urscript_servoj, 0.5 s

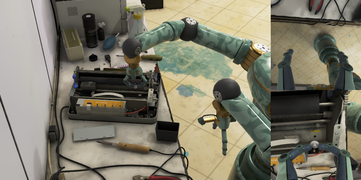R joints 124 31 -105 68 -70 95 49, 524 -157 842, -5 1 -100, -97 23 5, 10, tips 0 -13 84, 0 9 84. L joints 140 64 -90 119 -59 110 -29, 330 211 927, 0 0 -100, 0 -100 0, 83, tips 0 50 96, 0 -49 97. Torso joints 151. Camera 616 927 1716, -6 -77 -63, -99 11 -4
servoj([2.1689, 0.5341, -1.8286, 1.1838, -1.2205, 1.6566, 0.8506]) # right
rq_move(223) # right
set_thumb([0.000, -0.013, 0.084]) # right
set_index([0.000, 0.009, 0.084]) # right
servoj([2.4498, 1.1171, -1.5639, 2.0711, -1.0225, 1.9274, -0.5132]) # left
rq_move(0) # left
set_thumb([0.000, 0.050, 0.096]) # left
set_index([0.000, -0.049, 0.097]) # left
set_torso([0.151])

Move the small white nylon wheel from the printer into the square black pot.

servoj([2.2589, 0.4162, -1.8038, 1.3926, -1.1377, 1.6208, 1.1897]) # right
rq_move(255) # right
set_thumb([0.000, -0.009, 0.082]) # right
set_index([0.000, 0.003, 0.081]) # right
servoj([2.4489, 1.1171, -1.5642, 2.0710, -1.0233, 1.9267, -0.5136]) # left
